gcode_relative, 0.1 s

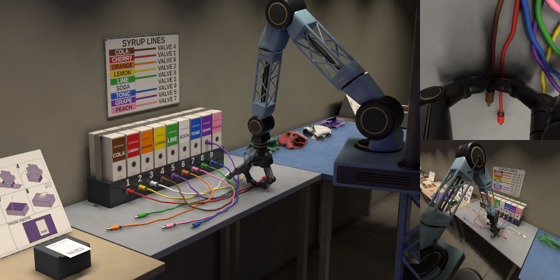R 544 -216 6, 8 -15 -99, 95 -30 12, 8, tips 0 -17 158, 30 125 157, 0 15 160, -30 122 159. Base. Camera -77 2043 781, 34 -91 -24, -94 -35 0

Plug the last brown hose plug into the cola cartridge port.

G91 G1 X0.0 Y0.0 Z0.0 A0.0 B0.0 C0.0 S1.4
M100 (middle) 0.0 1.0 0.0
